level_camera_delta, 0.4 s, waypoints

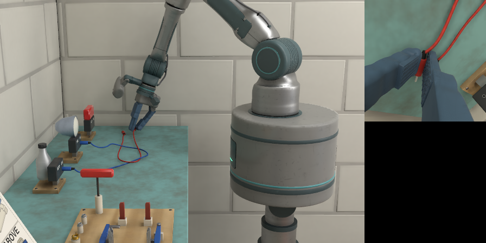R -190 523 1881, -34 93 -13, -85 -36 -38, 7. Base. Camera 552, 0 26 97, 100 0 0

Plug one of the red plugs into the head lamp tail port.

R487452420523469497493 B500500500
